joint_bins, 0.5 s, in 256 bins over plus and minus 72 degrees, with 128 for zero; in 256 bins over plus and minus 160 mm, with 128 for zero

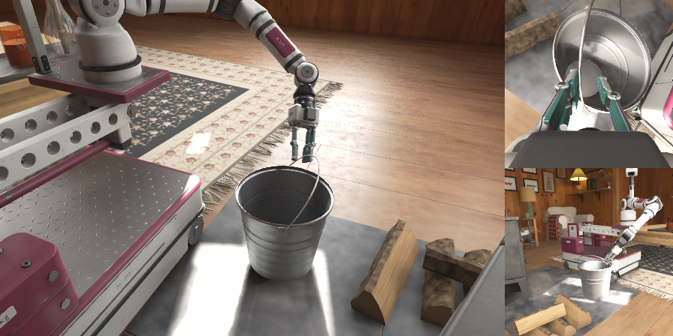R joints 26 91 -55 82 33 43 65, 505 -539 322, -63 -19 -76, -59 75 30, 30. Torso joints 35. Camera -390 -778 886, 76 34 -55, 41 -91 0

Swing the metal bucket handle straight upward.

121 125 127 141 138 119 142 28 128
